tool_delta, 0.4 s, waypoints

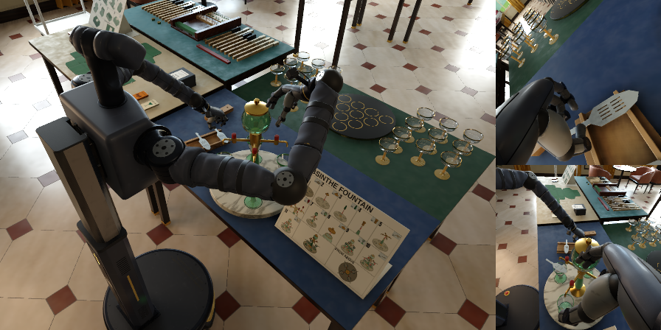R 96 672 922, -49 87 -10, -20 0 98, 80, tips 15 -1 125, 24 94 125, 6 94 125, -10 41 66, -22 39 59. L -132 1144 1439, 1 100 0, -85 0 -52, 13, tips 17 -27 106, 17 -67 108, 7 -43 74, -9 -40 66, -21 -39 59. Base. Camera 1193, 1 70 72, 100 -2 0

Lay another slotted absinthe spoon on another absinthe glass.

R500500501500501500501t499500500i500500500m500500500r500500500l500500500 L501498524500500499501t500500500i501500500m500500500r500500500l500500500
